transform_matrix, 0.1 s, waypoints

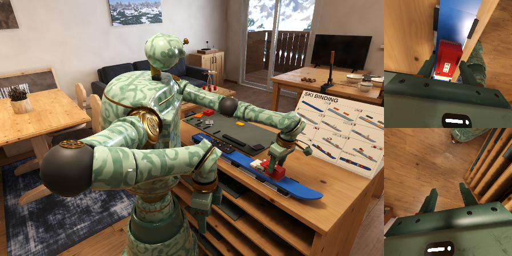R 282 -372 129, 0 0 -100, 17 98 0, 54. L 547 -37 81, -13 13 -98, -72 -70 1, 58. Base. Camera 321 -848 653, -12 89 -44, 99 11 -4
right matrix: -0.985 0.175 -0.003 0.282 0.175 0.985 0.002 -0.372 0.003 0.002 -1.000 0.129; gripper: 0.054
left matrix: 0.682 -0.719 -0.135 0.547 -0.707 -0.695 0.127 -0.037 -0.185 0.009 -0.983 0.081; gripper: 0.058
base: 0.000 0.000 0.000

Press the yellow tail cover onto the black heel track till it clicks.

right matrix: -0.985 0.175 0.010 0.282 0.175 0.985 0.000 -0.371 -0.010 0.001 -1.000 0.129
left matrix: 0.684 -0.716 -0.136 0.547 -0.705 -0.698 0.126 -0.036 -0.185 0.010 -0.983 0.093
